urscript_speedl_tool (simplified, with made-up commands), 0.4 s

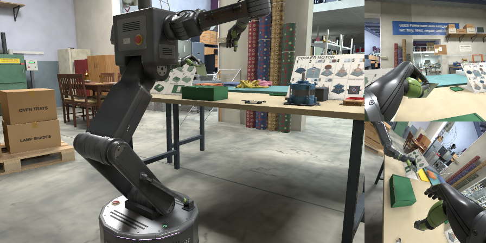R 271 -116 1577, -5 96 28, -22 -28 93, 80, tips 15 0 124, 21 95 126, 4 95 126, -13 95 121, -27 96 107. L 113 -31 1887, 88 46 9, -31 71 -63, 0, tips 15 -41 124, 17 -53 125, 6 -44 65, -10 -42 58, -22 -41 52. Base. Camera 968, 0 18 98, 100 1 0

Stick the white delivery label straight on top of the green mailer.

right: speedl(in_tool([-0.014, 0.121, 0.175, 0.48, 0.03, -0.31]), a=5)
right: rq_move(62)
right: set_thumb([0.000, 0.007, 0.000])
right: set_index([0.000, -0.004, -0.002])
right: set_middle([0.000, -0.005, -0.003])
right: set_ring([0.000, -0.010, 0.000])
right: set_little([-0.001, -0.008, 0.003])
left: speedl(in_tool([0.106, 0.116, 0.046, -0.16, 0.57, -0.18]), a=5)
left: rq_move(254)
left: set_thumb([0.000, 0.000, 0.000])
left: set_index([0.000, 0.000, 0.000])
left: set_middle([0.000, 0.000, 0.000])
left: set_ring([0.000, 0.000, 0.000])
left: set_little([0.000, 0.000, 0.000])
set_base([0.000, 0.000, 0.000])
